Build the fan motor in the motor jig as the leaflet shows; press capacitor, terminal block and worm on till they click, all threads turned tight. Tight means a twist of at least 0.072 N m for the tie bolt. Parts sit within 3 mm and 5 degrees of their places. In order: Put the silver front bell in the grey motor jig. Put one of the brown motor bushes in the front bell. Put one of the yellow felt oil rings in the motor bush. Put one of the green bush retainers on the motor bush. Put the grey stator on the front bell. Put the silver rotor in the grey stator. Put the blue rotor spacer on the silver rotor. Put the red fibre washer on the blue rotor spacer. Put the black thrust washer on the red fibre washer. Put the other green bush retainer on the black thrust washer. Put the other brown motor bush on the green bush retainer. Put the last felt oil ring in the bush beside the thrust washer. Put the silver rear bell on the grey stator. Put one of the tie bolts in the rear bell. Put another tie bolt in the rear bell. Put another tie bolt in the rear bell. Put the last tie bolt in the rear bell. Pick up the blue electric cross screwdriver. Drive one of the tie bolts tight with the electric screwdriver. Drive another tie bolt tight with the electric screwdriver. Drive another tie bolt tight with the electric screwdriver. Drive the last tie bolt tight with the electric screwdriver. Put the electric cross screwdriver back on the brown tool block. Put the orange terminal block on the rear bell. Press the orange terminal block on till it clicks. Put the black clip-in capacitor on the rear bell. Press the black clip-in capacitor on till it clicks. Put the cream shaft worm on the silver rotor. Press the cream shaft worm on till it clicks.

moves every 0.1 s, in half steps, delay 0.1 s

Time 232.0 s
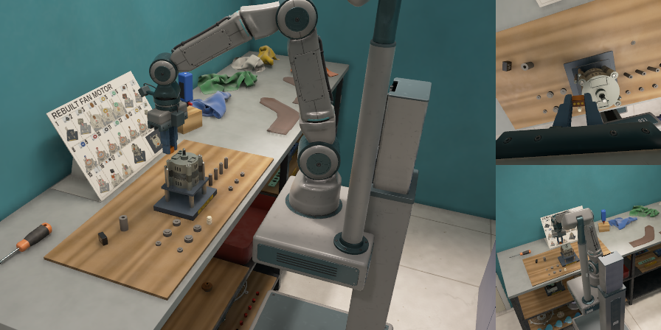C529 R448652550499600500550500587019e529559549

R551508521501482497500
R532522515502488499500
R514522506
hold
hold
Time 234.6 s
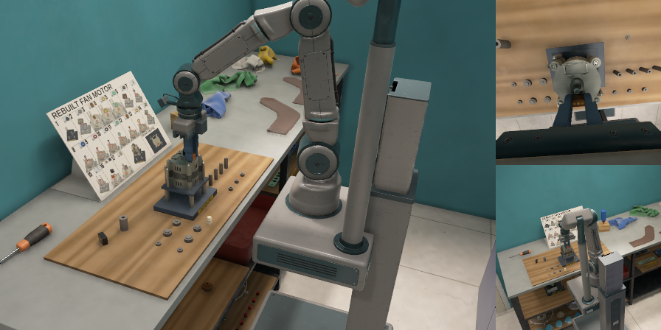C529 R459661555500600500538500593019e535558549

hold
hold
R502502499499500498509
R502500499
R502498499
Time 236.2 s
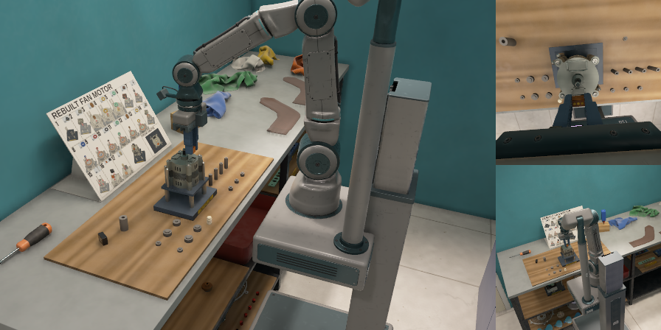C529 R460655554500600500536500593019e538557548

hold
hold
hold
R500516500501502502500
R500532500501504506500
R498536501501506506500
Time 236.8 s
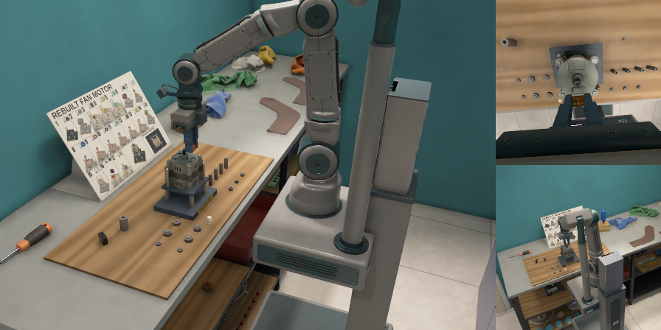C529 R460656554499600501537500593019e538557548

R501528502502504504500
R501520502
R500516500
hold
R500504500
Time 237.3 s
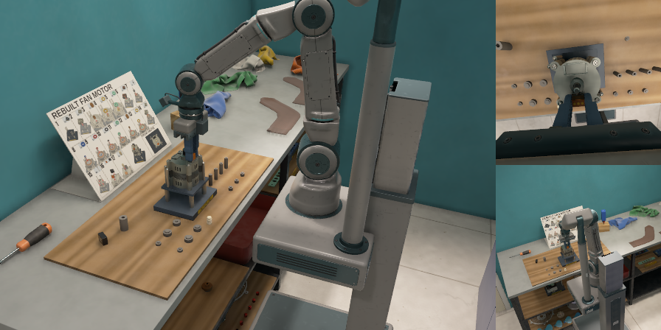C529 R459661555497600501539500592019e536557548

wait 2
R500510500
R500518500
R500524500
R500530500
R500532500
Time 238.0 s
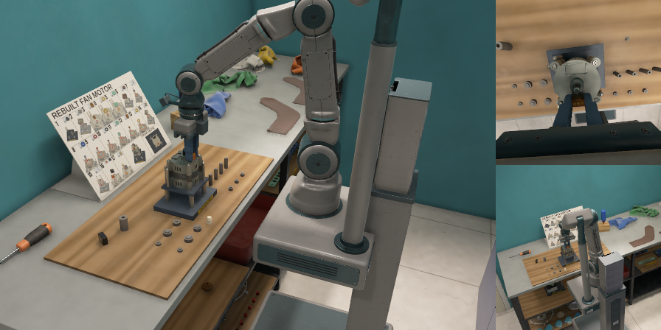C529 R459661555497600501539500592019e536557549

R502528499
R502514499
R502504499
R502502499500496500500
R502502499500492500500
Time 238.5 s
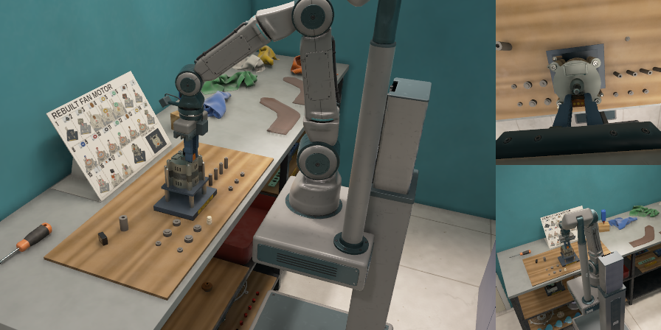C529 R459662555497600501539500592019e536558549

hold
hold
R502502499
hold
hold
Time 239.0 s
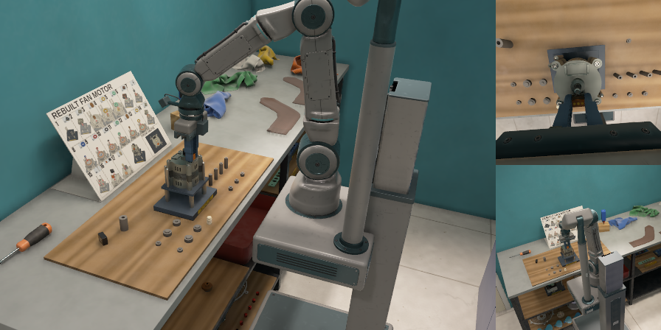C529 R459662555497600501536500593019e536557549

R502502499500500500509
R502500499
R502498499
R501494497
R501492497
R502490499
hold
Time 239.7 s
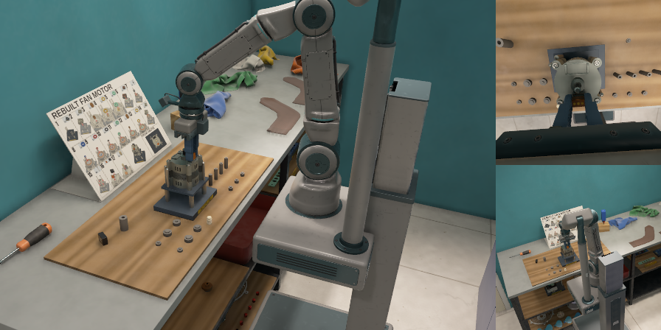C529 R459661554497600501536500593019e537557548

R500498500500500500509
R500500500
hold
hold
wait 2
R500488500500500500490
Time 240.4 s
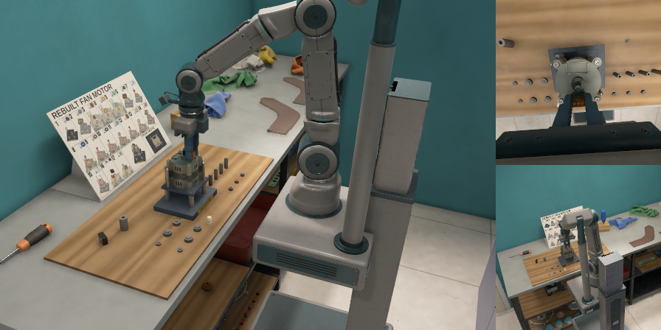C529 R459660554497600501536500593020e537557548

R500476500
R500468500
R500472500
R500482500
hold
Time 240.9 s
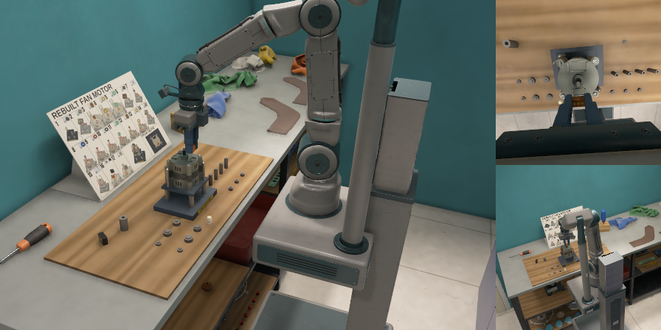C529 R459654554496600501536500593019e540557548

hold
hold
R499518503502502504500
R499532503504504509500
R499536503505506511500
R500528500
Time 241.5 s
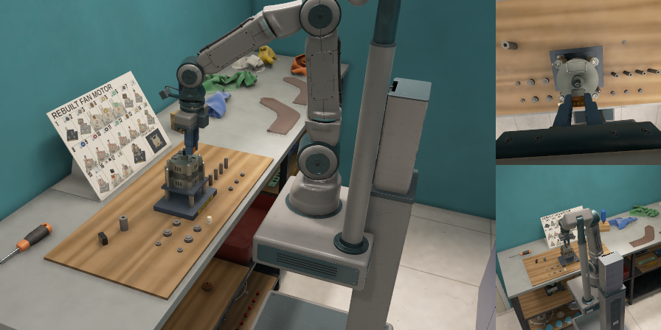C529 R459657555494600503537500593019e540557548

R500522500500502504500
R500516500
R500508500
hold
hold
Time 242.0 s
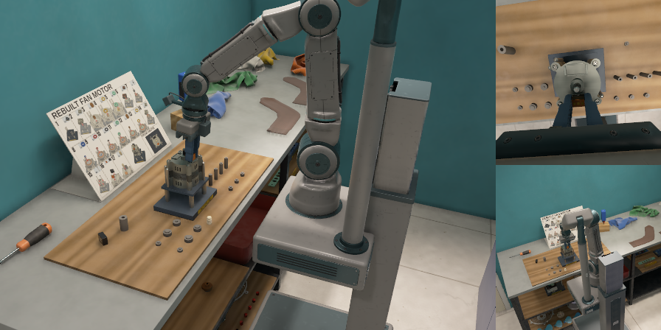C529 R459662555490599504539500592019e539557548

R500506500500500500510
R500506500500500500506
hold
hold
R500500500
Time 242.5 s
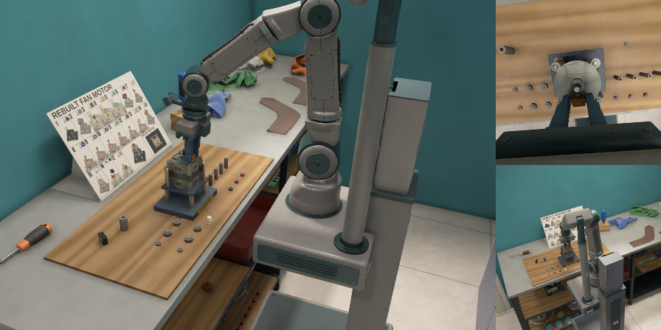C529 R459662555490599504539500592026e539557548

R500492500
R501484502
R501478502
R500482500
hold
hold
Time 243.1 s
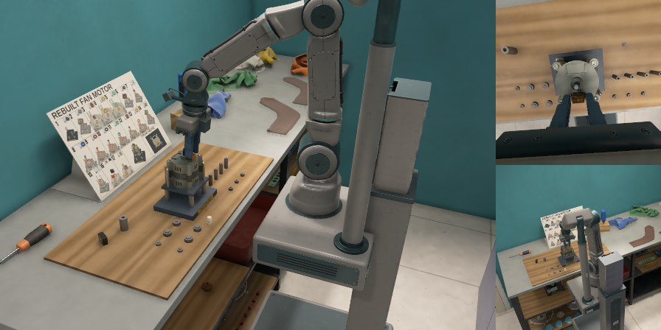C529 R459658555490599504539500592025e542557547

hold
R500500500500500500475
hold
hold
hold
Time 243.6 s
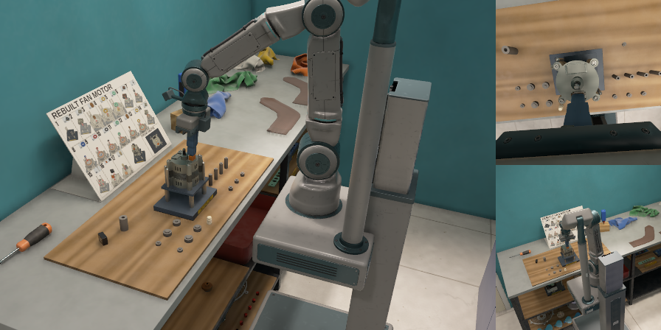C529 R459658555490599504539500592000e542557547

R500504500
R500508500
R500518500
R500532500
R498538501
R498538501
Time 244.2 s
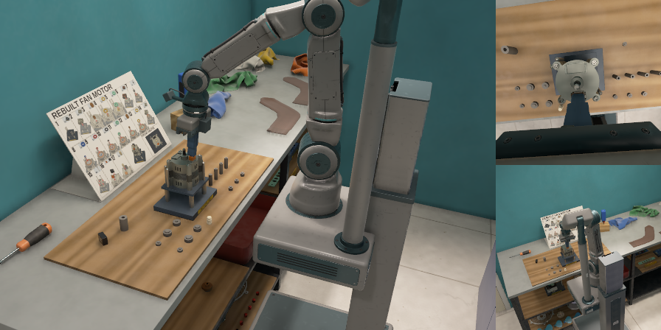C529 R459659555489599504539501592000e541557548

R498528501
R498508501
R498500501
R498498501
R500498500500500500525
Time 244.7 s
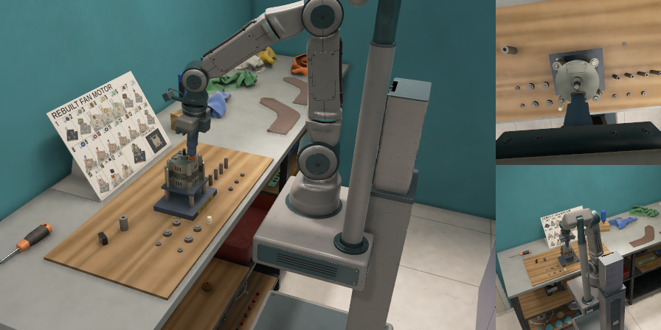C529 R459659555490599504539500592000e541557547

hold
R500500500
hold
R500506500
R500514500
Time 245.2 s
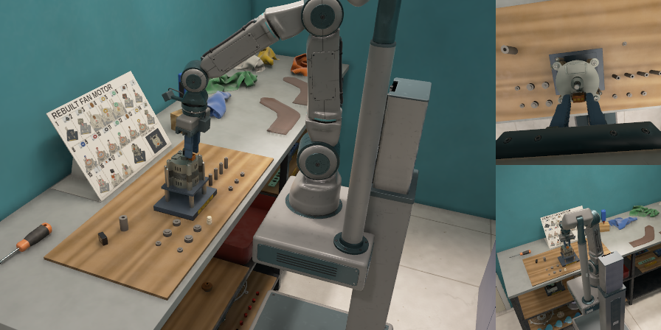C529 R459658555491599504539500592025e541557548

R500518500
R500514500
R500508500
hold
hold
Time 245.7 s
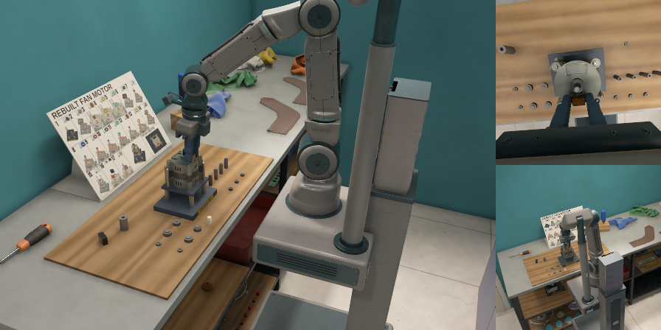C529 R459661555491599504539500592025e539557548

hold
hold
hold
hold
hold
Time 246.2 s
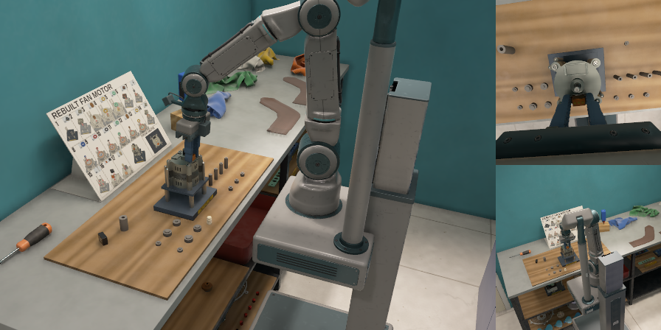C529 R459662555491599504539500592025e539557548

hold
hold
hold
R500500500500500500497
R501500502500500500496
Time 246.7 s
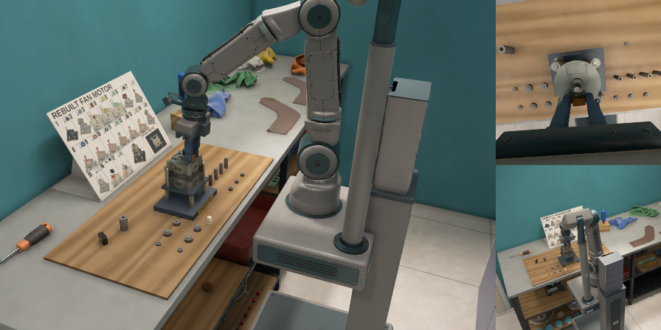C529 R459662555490599504539500592025e539557548

R500500500
R500500500500500500497
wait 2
R500498500
R500496500
R500492500500500500496
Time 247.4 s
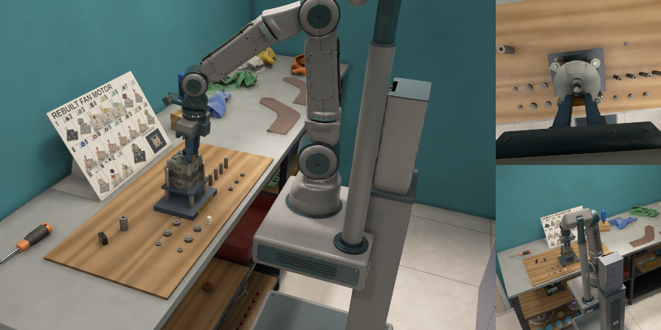C529 R459661555491599504539500592020e539557548

R500490500500500500509
R500488500
hold
hold
hold
hold
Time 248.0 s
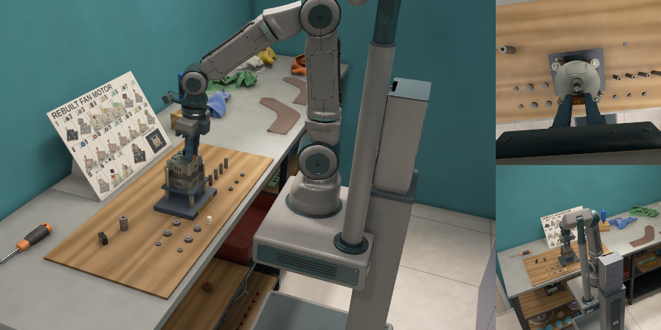C529 R459660555491599504539500592020e540557548

hold
R500498500501500502510
hold
R502498499500500500500
hold
R500490500
R500474500
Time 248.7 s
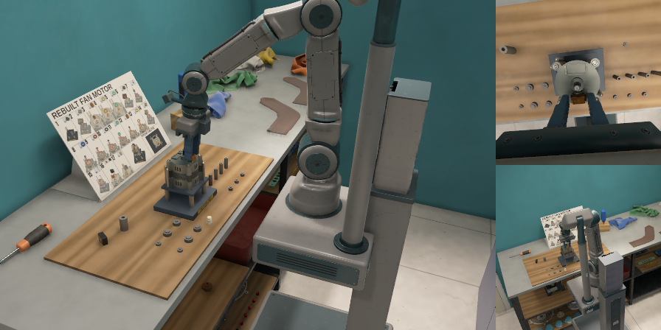C529 R459660555490599504539500592030e540557548

R493462495500496500500
R481460485500490500500
R464470469499480498505
R449486456498472496500
R440506447498466496506
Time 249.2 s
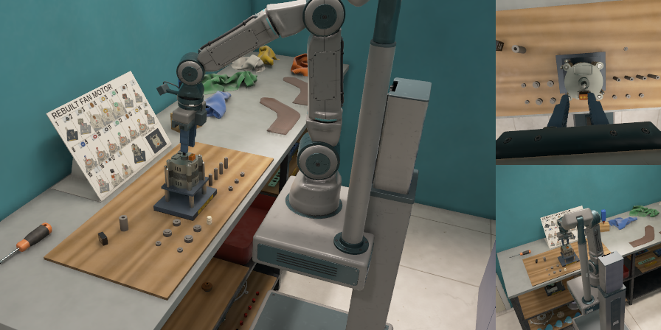C529 R456652552490599503532500595034e541557547

R437524445498464496500
R437540445499464498504
R434552444501462497500
R432558440501460497500
R431562438500460496500
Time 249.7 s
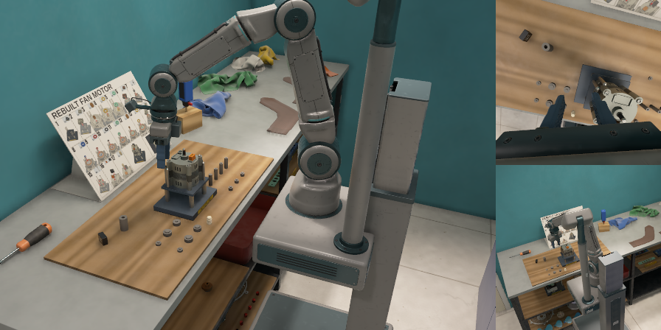C529 R440659538493600500502500600044e522560548

R431562438498462496500
R432562440499462498500
R431562438499460498500
R432562440501460497500
R430562441501460497500
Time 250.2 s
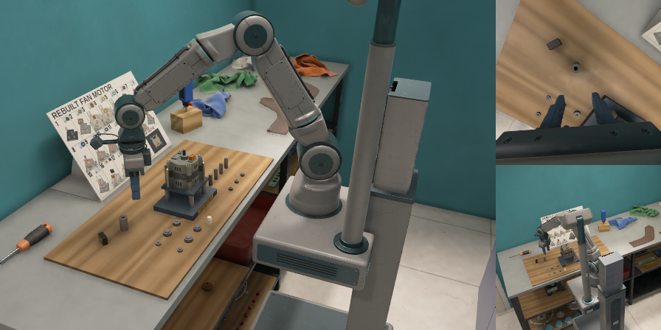C529 R423674522497600499469500595044e497572545

R430562441501460497500
R437556446502464499500
R449546456502472499500
R468528471500482500500
R485512487
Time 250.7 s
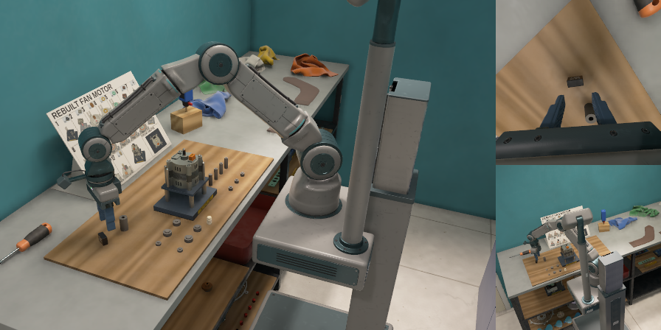C529 R407689508500600500441500580044e478588540

hold
hold
hold
R498514496
R496528493
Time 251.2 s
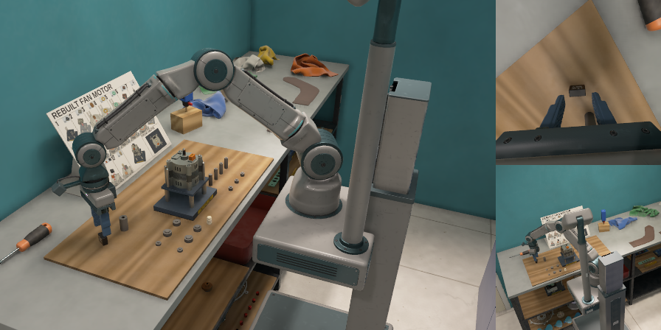C529 R405690507500600500438500578044e476591539

R496536493500498500500
R497532499
R501524502
R500516500
hold
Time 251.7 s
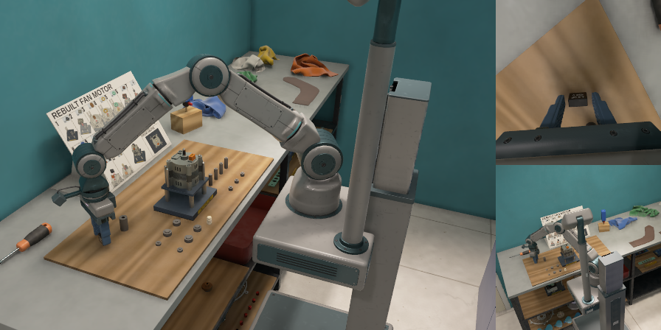C529 R405698506500600500437500578044e473594538

R500502500
hold
R501500502500500500476
hold
hold
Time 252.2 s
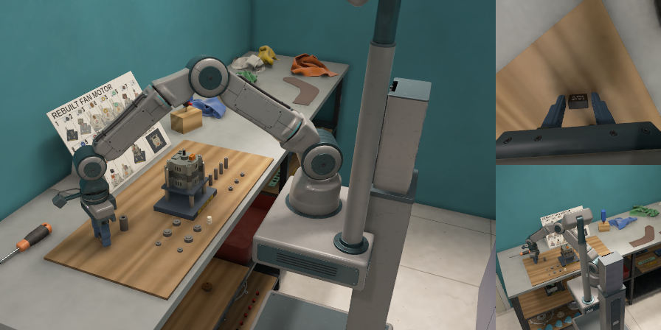C529 R405698506500600500437500578029e473595538

hold
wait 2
R504476504500504500500
R511454513500508500500
R524436530500518500500
R539438547500526500500
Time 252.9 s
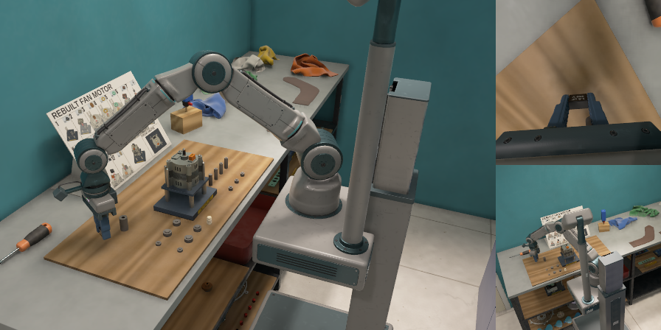C529 R406692507500600500440500580029e475592538

R548436561500532500500
R553434565502536499500
R555436566501538497500
R555440566501538497500
R556440568500538500500
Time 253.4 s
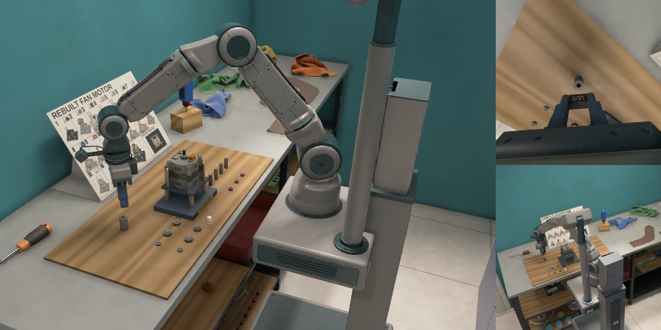C529 R418677522500600500466500594029e490577544

R555440569500538500500
R555438566500538500500
R555440566501538497500
R555442566501538497500
R554446567500538500500
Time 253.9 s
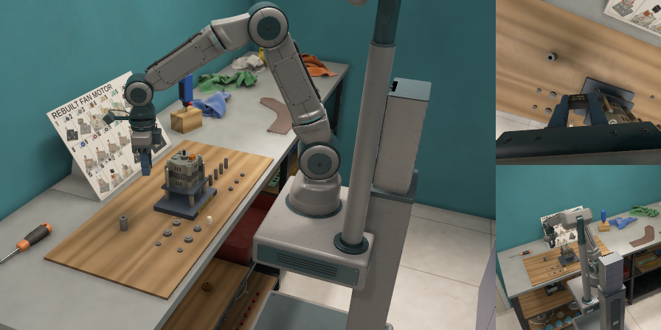C529 R432662539500600500499500600029e509565549

R555450569500538500500
R555456566502536499500
R548466561501534497500
R541478551499528498500
R529502535500518500500
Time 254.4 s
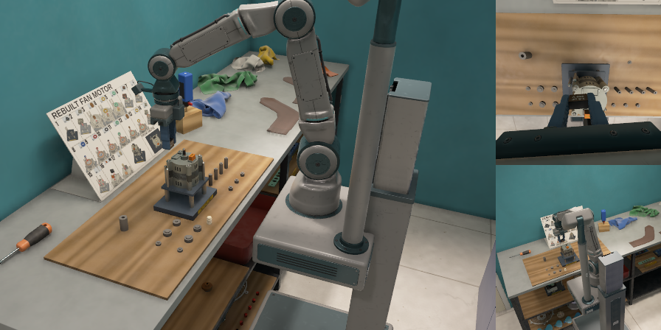C529 R445651556500600500530500596029e525560550

R515520517500510500500
R504522504
hold
hold
hold
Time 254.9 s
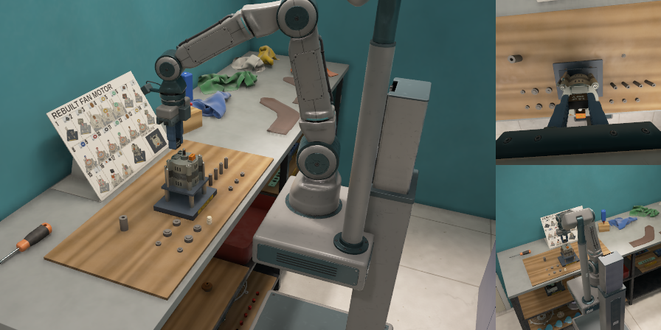C529 R448654559500600500536500593029e528559551

hold
R499516503500502500500
R500530504500504500500
R500534504
R501524502500502500500
R502518499
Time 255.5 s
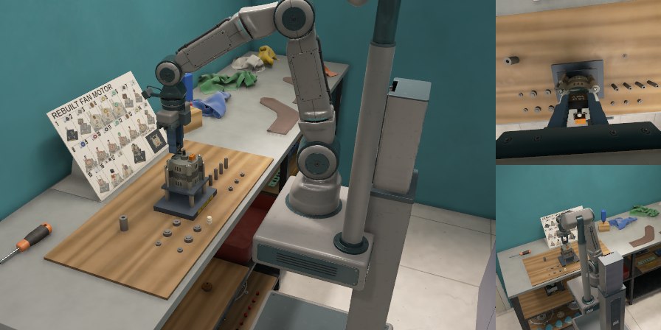C529 R448658560500600500537500593029e526560551

R500514500
R500508500
hold
hold
R500500500
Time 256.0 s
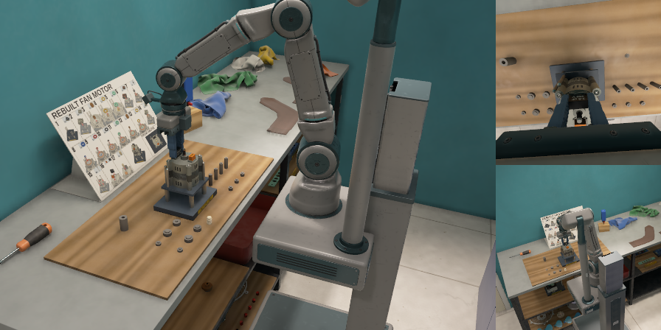C529 R448661560500600500538500593029e524560551

hold
R500500500500500500510
R500500500500500500506
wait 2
R500496500
R500486500
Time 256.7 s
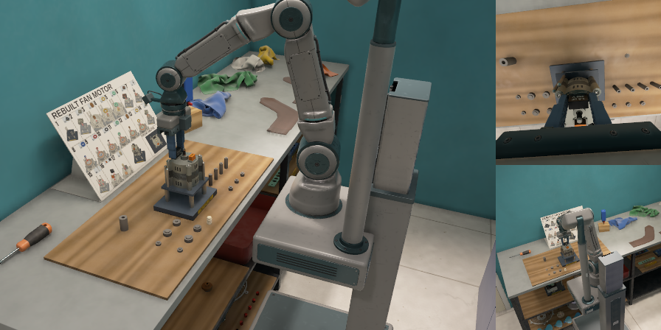C529 R448661559500600500538500593035e524560551

R500476500
R500474500
R500480500
R500490500
hold
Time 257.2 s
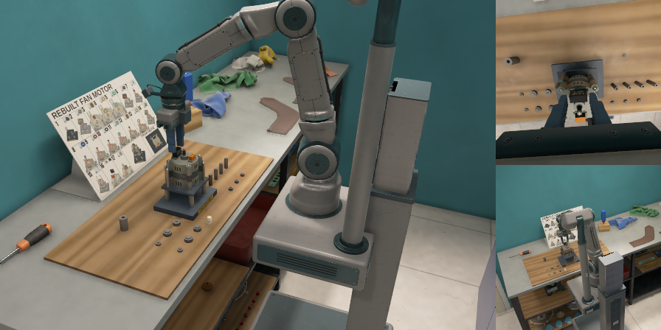C529 R448656559500600500538500593035e526559551

hold
R500500500500500500474
hold
hold
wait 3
R501504502
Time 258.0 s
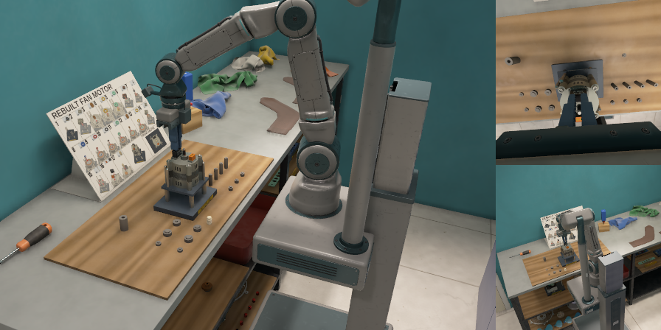C529 R448656559500600500538500593008e527559551

R501508502
R500518500
R500530500
R500536500
R500536500
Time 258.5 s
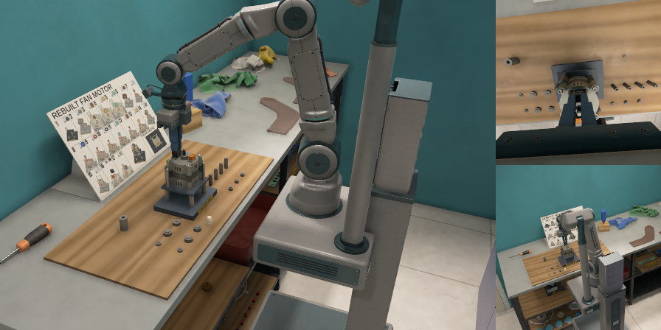C529 R448657560499600500538500593008e526559551

R500526500
R500508500
R500498500
R500496500
R500496500500500500527
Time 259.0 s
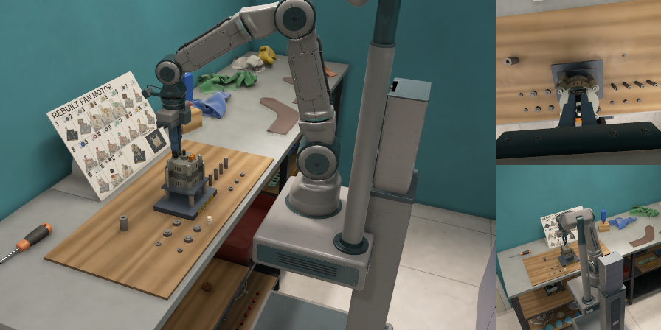C529 R448657560500600500538500593008e526560551

hold
R500500500
hold
R500506500
R500514500
R500518500
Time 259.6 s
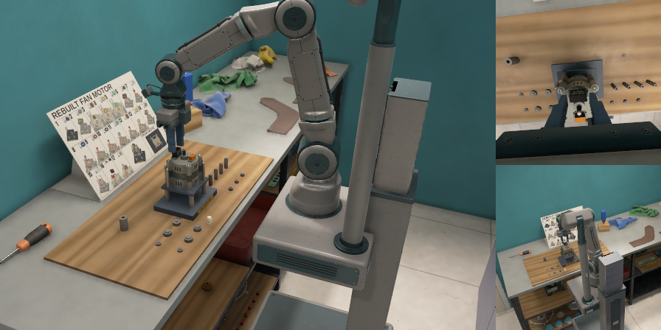C529 R448657560500600500538500593035e526559551

R500514500
R500508500
hold
hold
hold
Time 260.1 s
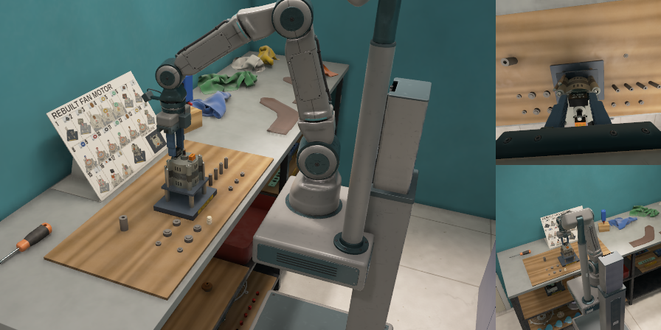C529 R448660560500600500538500593035e525560551

R500500500500500500497
R500500500500500500496
hold
R500500500500500500497
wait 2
R500498500
R500496500
R500492500500500500496
R500490500500500500509
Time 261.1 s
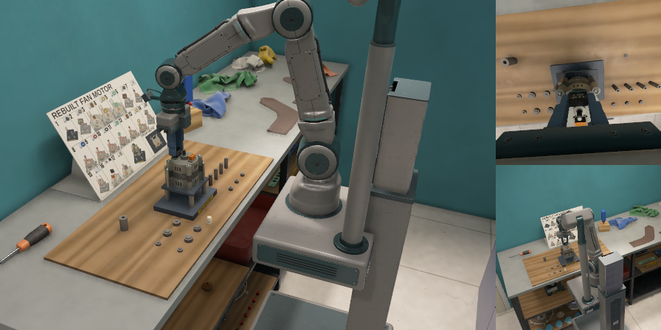C529 R448660560500600500538500593029e525560551

R500488500
hold
R501494502
hold
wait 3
R500496500501500502510
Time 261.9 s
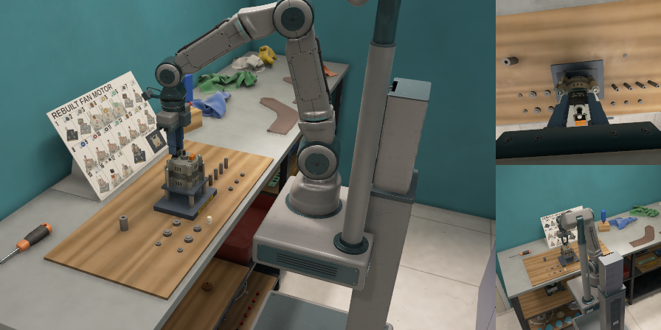C529 R448659560500600500538500593030e525560551

hold
R502498499500500500500
hold
R502492499
R504476496
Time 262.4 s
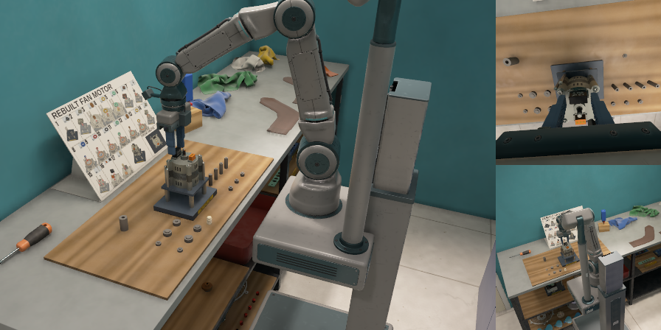C529 R448658559500600500538500593040e526559551

R516466483
R533472463
R552488443500500500496
R564508428
R564532426500498500496
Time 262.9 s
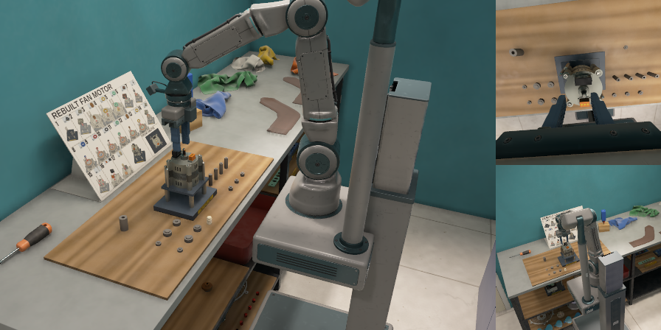C529 R454653553500600500538500593036e534558549

R555560437
R544582449499498498496
R536598460499500498500
R533602463
R534606465500500500500
